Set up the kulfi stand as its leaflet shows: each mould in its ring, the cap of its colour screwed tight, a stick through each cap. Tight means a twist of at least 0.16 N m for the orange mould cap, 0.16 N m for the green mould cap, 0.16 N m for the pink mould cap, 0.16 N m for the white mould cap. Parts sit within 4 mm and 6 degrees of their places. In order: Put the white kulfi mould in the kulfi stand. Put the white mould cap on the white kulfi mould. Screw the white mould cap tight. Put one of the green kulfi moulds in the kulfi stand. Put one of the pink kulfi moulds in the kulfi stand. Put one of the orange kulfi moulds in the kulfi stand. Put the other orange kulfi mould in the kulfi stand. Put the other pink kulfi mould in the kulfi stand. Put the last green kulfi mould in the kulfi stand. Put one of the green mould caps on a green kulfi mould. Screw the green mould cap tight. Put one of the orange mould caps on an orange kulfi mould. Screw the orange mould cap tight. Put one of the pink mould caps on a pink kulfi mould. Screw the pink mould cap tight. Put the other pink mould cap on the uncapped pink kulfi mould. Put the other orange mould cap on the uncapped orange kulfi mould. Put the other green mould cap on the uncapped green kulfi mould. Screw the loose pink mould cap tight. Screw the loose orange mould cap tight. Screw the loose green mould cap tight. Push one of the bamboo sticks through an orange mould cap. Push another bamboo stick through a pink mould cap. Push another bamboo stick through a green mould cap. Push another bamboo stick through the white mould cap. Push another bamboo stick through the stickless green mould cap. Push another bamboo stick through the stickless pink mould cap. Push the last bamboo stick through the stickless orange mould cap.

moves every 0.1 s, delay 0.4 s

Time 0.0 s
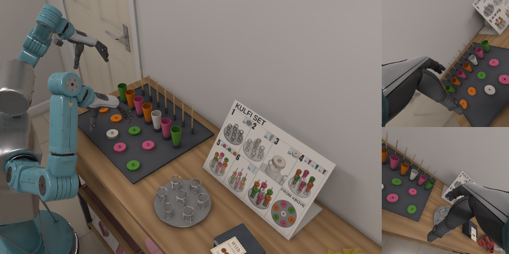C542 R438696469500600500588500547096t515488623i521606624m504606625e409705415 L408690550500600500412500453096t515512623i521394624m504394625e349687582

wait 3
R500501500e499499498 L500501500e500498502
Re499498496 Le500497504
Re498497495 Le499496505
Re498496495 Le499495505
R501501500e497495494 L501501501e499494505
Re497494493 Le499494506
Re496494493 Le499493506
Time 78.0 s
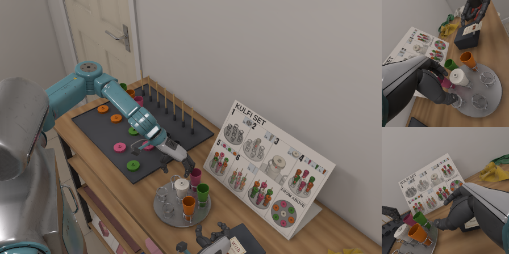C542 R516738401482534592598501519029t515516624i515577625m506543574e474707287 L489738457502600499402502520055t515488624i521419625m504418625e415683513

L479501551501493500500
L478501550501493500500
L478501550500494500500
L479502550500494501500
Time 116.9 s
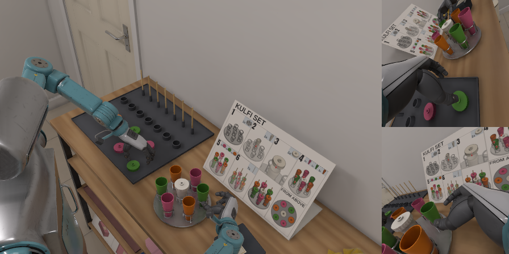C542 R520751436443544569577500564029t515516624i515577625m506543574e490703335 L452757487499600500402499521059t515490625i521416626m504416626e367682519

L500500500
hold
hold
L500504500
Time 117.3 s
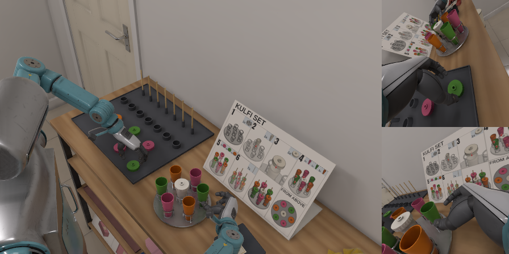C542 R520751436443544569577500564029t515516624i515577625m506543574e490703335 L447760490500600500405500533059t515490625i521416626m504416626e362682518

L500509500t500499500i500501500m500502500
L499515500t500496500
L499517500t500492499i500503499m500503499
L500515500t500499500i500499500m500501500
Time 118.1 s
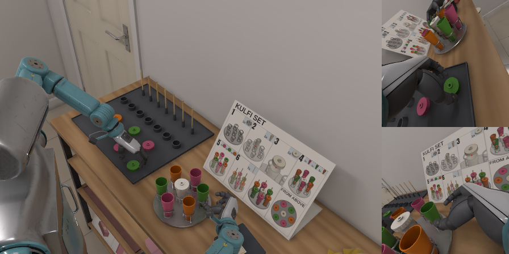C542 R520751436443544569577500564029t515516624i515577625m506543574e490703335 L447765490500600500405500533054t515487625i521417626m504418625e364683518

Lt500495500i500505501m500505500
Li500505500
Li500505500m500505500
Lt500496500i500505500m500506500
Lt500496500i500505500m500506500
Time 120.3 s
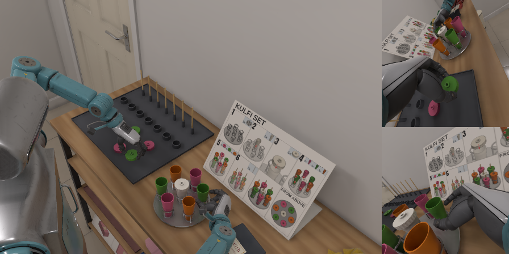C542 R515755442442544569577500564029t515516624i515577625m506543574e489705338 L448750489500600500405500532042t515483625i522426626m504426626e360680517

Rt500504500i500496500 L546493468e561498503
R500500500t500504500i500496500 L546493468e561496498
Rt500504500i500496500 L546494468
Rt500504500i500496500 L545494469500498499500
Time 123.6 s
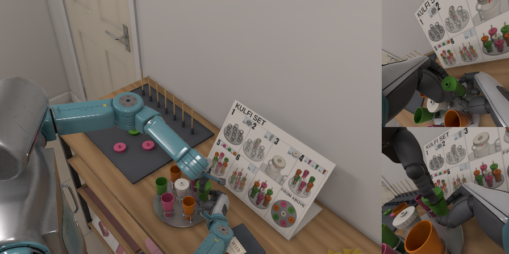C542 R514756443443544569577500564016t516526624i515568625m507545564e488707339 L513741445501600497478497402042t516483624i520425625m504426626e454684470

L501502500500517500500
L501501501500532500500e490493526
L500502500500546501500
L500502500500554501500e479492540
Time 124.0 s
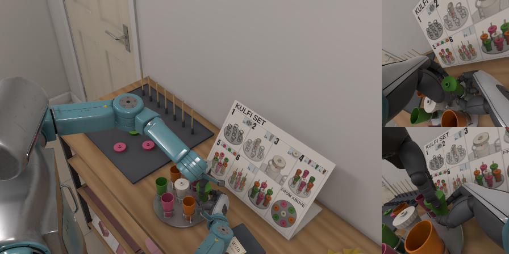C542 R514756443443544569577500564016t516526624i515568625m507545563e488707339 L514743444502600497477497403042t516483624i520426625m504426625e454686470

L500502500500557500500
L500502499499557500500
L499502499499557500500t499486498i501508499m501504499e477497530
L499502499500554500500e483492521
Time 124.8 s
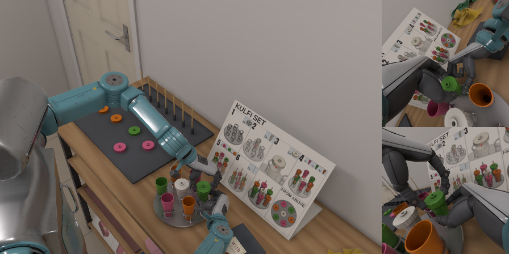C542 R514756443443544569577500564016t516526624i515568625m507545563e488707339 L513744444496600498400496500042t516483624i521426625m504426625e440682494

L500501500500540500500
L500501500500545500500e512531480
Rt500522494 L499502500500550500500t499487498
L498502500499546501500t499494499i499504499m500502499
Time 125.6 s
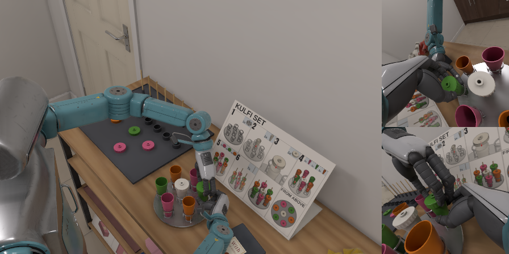C542 R514756443443544569577500564016t516526624i515568625m507545563e488707339 L513744444497600503472496596042t515482625i521426626m504426626e442691490

Lt500504500i500496500m500496500
L500497501499495499500t499504500i500495500m500495500
L499493502497488498500t499502500
L499493502497474498500i500498500
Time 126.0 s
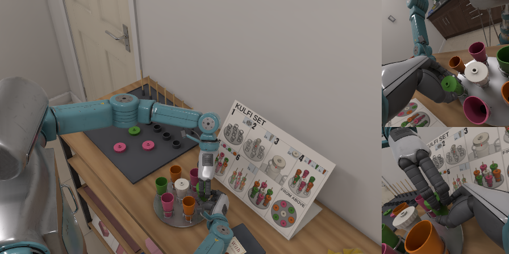C542 R514756443443544569577500564016t515526624i515568625m507545563e488707339 L513744444498600503499497600046t516485625i521423626m504424625e448692480

L500497501499460499500
L500499499500454499500e474494534
L500500498499456499500
L500499499499458500500
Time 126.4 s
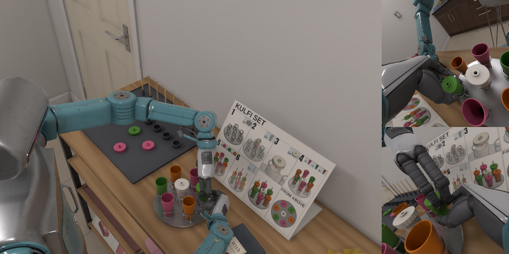C542 R514756443443544569577500564016t515526624i515568625m507545563e488707339 L513743444499600501486499599055t515488625i521419626m504419625e446692484

L500500499499458500500
L501500499499458500500
L502500499499456500500
L502500500500451500500
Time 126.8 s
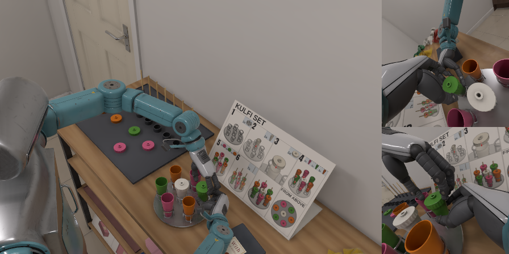C542 R514756443443544569577500564016t515526624i515568625m507545563e488707339 L513742444500600501430499571055t515488625i521418626m504418625e436690497

L502500500500448499500
L502500500500448499500
L501500501500448500500
L501500501501447501500
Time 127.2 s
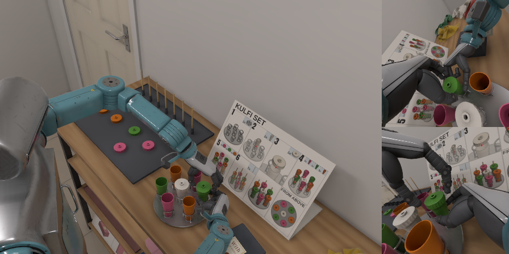C542 R514756443443544569577500564016t515526624i515568625m507545563e488707339 L513742444499600500401499516055t515488625i521418626m504418625e435688498

L501501501501447501500e525505456
L500501500501448501500t500499500i500501500m500501500e523498455
L500503500501458500500t500495500i500505500m500505500e517492463
L500506500501472500500e511492474
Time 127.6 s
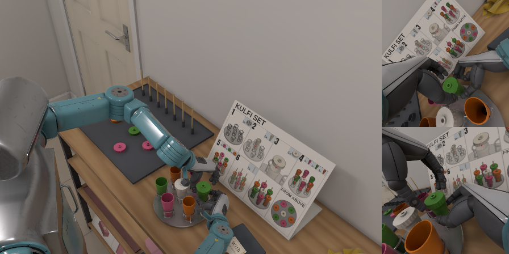C542 R514756443443544569577500564016t515526624i515568625m507545563e488707339 L514742444500600499418500443055t515488625i521418626m504418625e443691488

L499507501500485501500t500495500i500505500m500505500e506495486
Lt500501500i500505500m500505500
L500501500500507500500t500501500i500505500m500505500
L500500499500520500500i500506500m500501500
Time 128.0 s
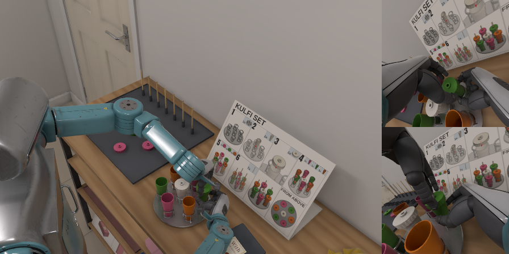C542 R514756443443544569577500564016t515526624i515568625m507545563e488707339 L514743444501600500470500405050t515486625i521421626m504421625e453690471

L500500500500535500500t500494499i500502499
L500501499500548500500t500488498i500504499m500501499
L499501499500555500500t501484497i499507498m500504498
L499500500500556501500t501487498i499509499m500504499
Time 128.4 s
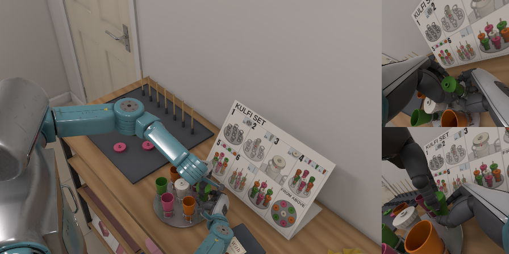C542 R514756443443544569577500564016t515526624i515568625m507545563e488707339 L514744444500600500470500404045t515486625i521426626m504426626e454689469

L499500500499556501500t501487498i500511498m500506499
L499500500499557500500e475493532
L499500500499552500500t500487498
L499501500499545500500
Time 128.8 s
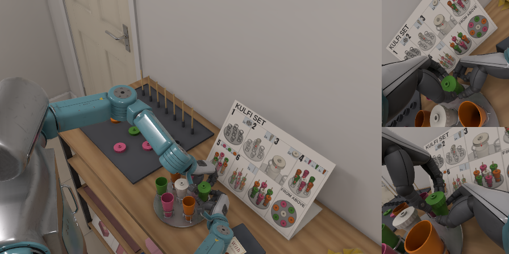C542 R514756443443544569577500564016t515526624i515568625m507545563e488707339 L513744444500600501416500446043t515483624i521425625m504425625e447688484

L500501501499541500500
L500500501499540501500
L500500502500539501500
L501500501500540500500
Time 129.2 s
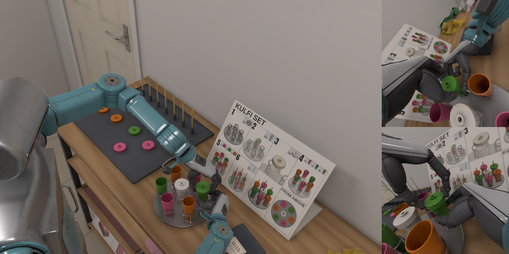C542 R514756443443544569577500564016t515525624i515568625m507545563e488707339 L513744444500600501402500522042t515483624i521426625m504426625e437685497

L501500501500544500500e514523480
L500501501500547500500
L499501501500543500500
L500500500500535500500
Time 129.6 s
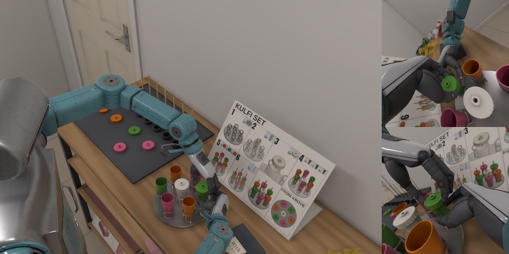C542 R514756443443544569577500564016t515525624i515568625m507545563e488707339 L513744444500600501430499572042t515483624i522426625m504426625e436687498

L500500500500522500500
hold
Rt499523493 L500500501501502500500
hold
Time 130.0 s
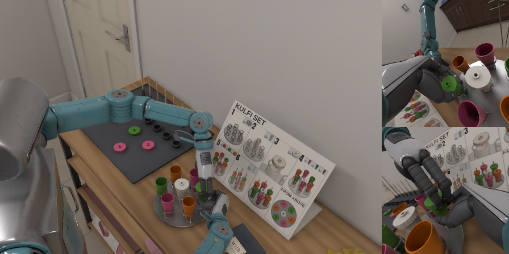C542 R514756443443544569577500564016t515525624i515568625m507545563e488707339 L513744444500600500486500599042t516483624i522426625m504426625e443693488

Lt500488499i499509499m500504499
Lt500495500i500504500m500502500
Lt500501500i500499500m500499500
hold
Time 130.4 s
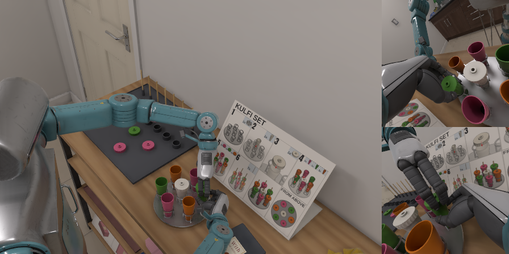C542 R514756443443544569577500564016t515525624i515568625m507545563e488707339 L513744444500600500499500600042t515483624i522426625m504426625e447693482

Lt500502500i500498500m500498500
Lt500502500i500498500m500498500
Lt500504500i500497500m500496500
Li500495500m500493500
Lm500495500
Li500498500
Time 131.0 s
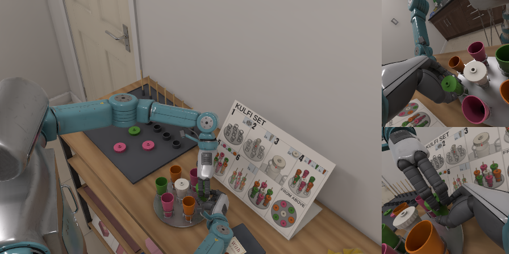C542 R514756443443544569577500564016t515525624i515568625m507545563e488707339 L513744444500600500499500600046t516485624i522423626m504424625e447693482

hold
L500497500500495500500
L500494499500488500500
L501494500500474499500
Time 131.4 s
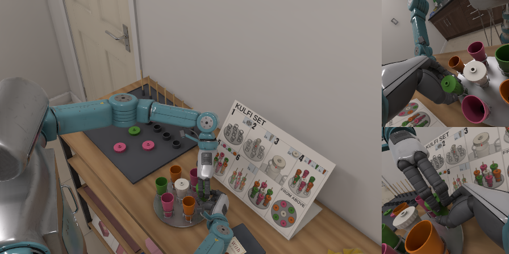C542 R514756443443544569577500564016t515525624i515568625m507545563e488707339 L513744444500600500499500600055t515488624i522419626m504418626e447693482

L501497500500460499500
L500500500499454500500e475493533
L500500499499456500500
L500500498499458500500
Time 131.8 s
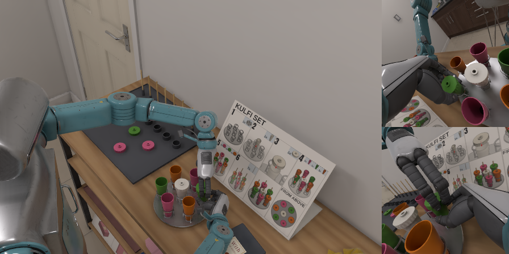C542 R514756443443544569577500564016t515525624i515568625m507545563e488707339 L513743444500600500491500600055t515488624i522418626m504418626e446693484

L500500498499458500500e492494509
L501500499499458500500
L501500500500455500500
L502500500500451499500
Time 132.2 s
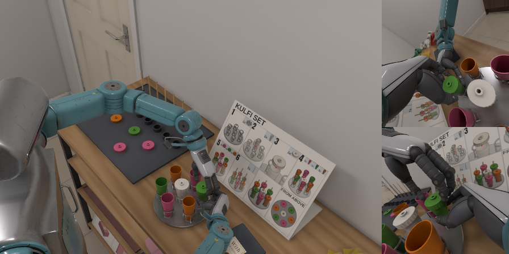C542 R514756443443544569577500564016t515525624i515568625m507545563e488707339 L513742444500600501436499576055t515488624i522418626m504418626e436690497

L502500500500449499500
L502500500500448500500
L502500500500447500500
L501501500501447500500e526504460
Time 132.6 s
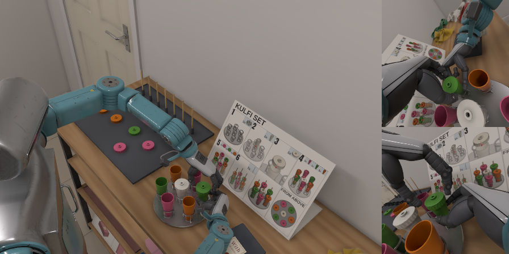C542 R514756443443544569577500564016t515525624i515568625m507545563e488707339 L513743444499600500403499524055t516488624i522418626m504418626e435688498

L501501501501448501500
L500500501501448501500t500498500i500501500m500501500e522501455
L499504500501458501500t500494500i500505500m500505500e517497462
L499507500501472501500e511494474
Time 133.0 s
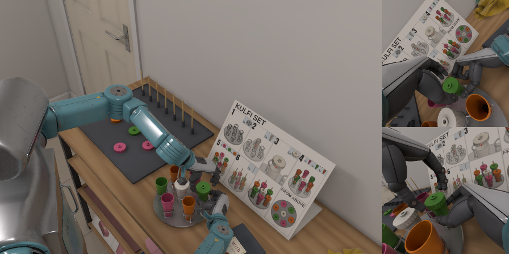C542 R514756443443544569577500564016t515525624i515568625m507545563e488707339 L514742444500600499413500451055t516488624i522418626m504418626e444691488

L500506501500485500500i500505500m500505500e505496487
L500503500500495500500t499496500i500506500m500506500
L500501500500507501500t500501500i500506500m500506500
L500501500500520501500i500501500m500506500
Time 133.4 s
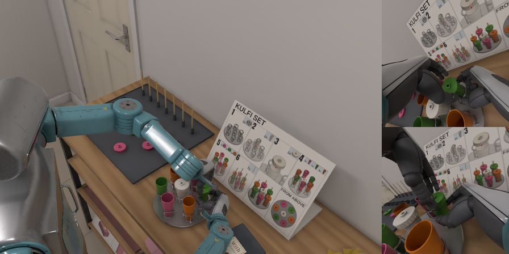C542 R514756443443544569577500564016t515525624i515568625m507545563e488707339 L514743444500600500465500406053t516487624i522419626m504419626e452692471

L500501500500535500500t500495499i499504499m501501499
L499502499500548500500t500485498i499507498m501501499
L499502499500554500500t500478496i499512497m501503498
L499501500500556500500t500480497m500505499
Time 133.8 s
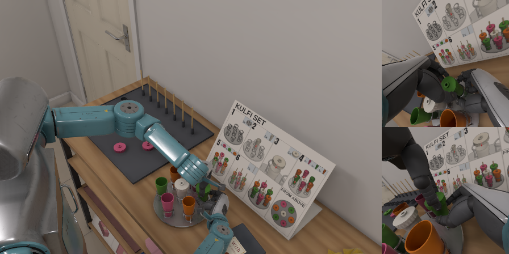C542 R514756443443544569577500564016t515525624i515568625m507545563e488707339 L514744444500600500474500403044t515484625i522425626m504425626e454690469

L499501501499557500500i500513497m500507498
L499502501499557501500i500513498e474494533
L499502501500552500500
L500502501500545500500
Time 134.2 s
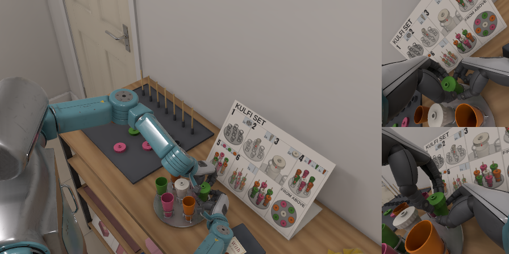C542 R514756443443544569577500564016t515525624i515568625m507545563e488707339 L514745444500600500422500438042t516483624i521426625m504426625e447689484

Rt501523492 L500502502499541500500
L501502503499540500500
L501502503499539500500
L501502502500539501500
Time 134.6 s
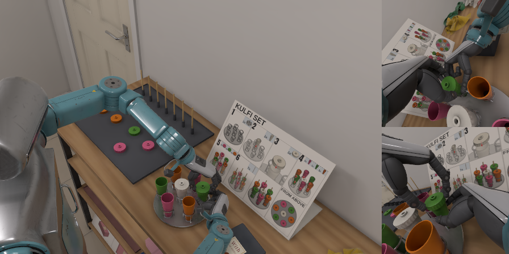C542 R514756443443544569577500564016t515525624i515568625m507545563e488707339 L513745443500600501401500514041t516482624i522427625m504426625e437687497

L501502501500542501500t497481496
L501502501499546500500e520520471
L500502500499543500500t494482496
L499503500500536501500
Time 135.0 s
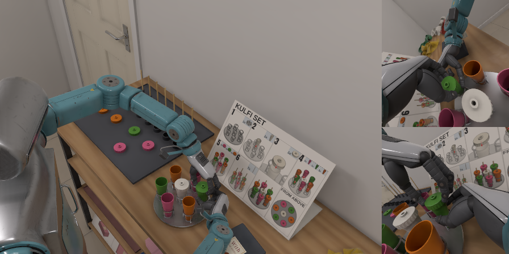C542 R514756443443544569577500564016t515526624i515568625m507545563e488707339 L513745444500600501426500567041t518482625i522427626m504426625e435688498

L499503500500524501500t491482496m501505499
L499503500500511501500
Rt497522493i504478493 Lt488484496m501507498
hold
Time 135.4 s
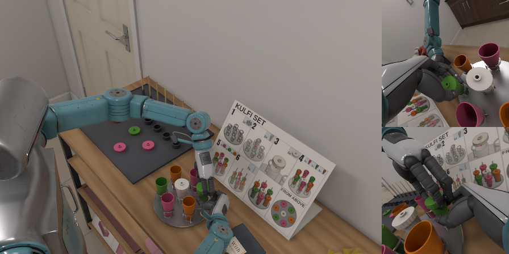C542 R514756443443544570578500563016t517525624i515568625m507545563e488707339 L513744444501600500478500597040t521482624i521426626m503427625e443694488

Ri504479494 Lt490485497i499510498
Rt498511498i502490498 Lt494493499i500505499m501503500
Rt500499500i499500500 Lt500501500i500499500m500500501
Ri499501500 Lm500499500
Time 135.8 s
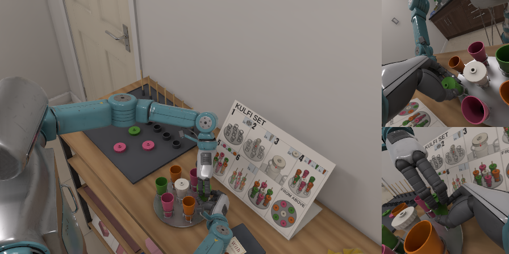C542 R514756443444544570578500563016t517525624i515568625m507545563e488707339 L512744444500600500498500600038t522480624i522428626m503426625e447693482

Rt500498500i500501500 Lt499501500i500498500m500498500
Rt500498500i500501500 Lt498502500i500498500m500498499
Rt500497500i500502500 Lt498503500i500497500m500497500
Rt499493500i500507500m500499505 Lt495507500i500492500m501493500
Ri501508500m500499506 L500500500t494507500m501495500
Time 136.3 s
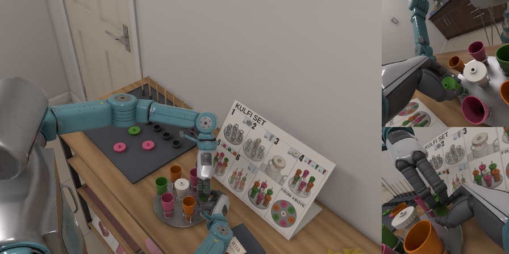C542 R514757443443544570578500563019t517524624i514570625m507545563e488707339 L513745444501600501499499600041t524481624i522426626m503425626e447693482

Rt498495500i501504500m500500506 Lt494504500i499496500m501497500
Rm500500506 Lt496501500
R501499498m500499505 L500498500t498499500
R503498496m500499504 L500494500
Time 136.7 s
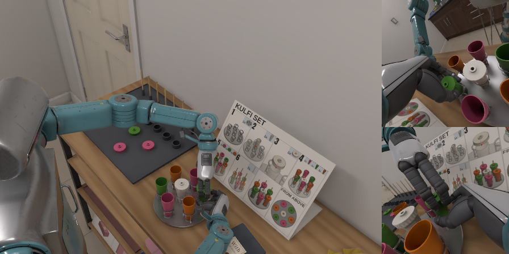C542 R514757443443544569577500564023t517521624i514573625m507545564e488707339 L513745444500600500499500600048t522485624i522422626m503421625e447694482

R507494492 L500486500
R510490488 L500478500
R511483486m500500501 L500472500
R511476487 L500471500t499500500
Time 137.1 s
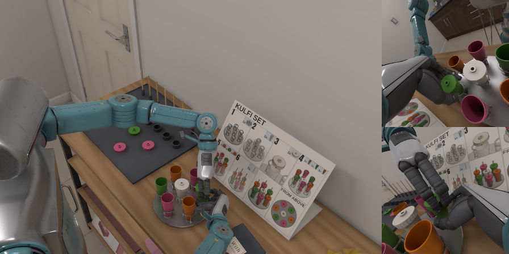C542 R514756443443544569577500564030t516516624i515578625m507544572e488707339 L513745444500600500499500600055t516489624i521418626m504418625e447693482

R508471491 L500475500
R504468495 L500482499
R502473498 L500490500
R501481499 L500496500
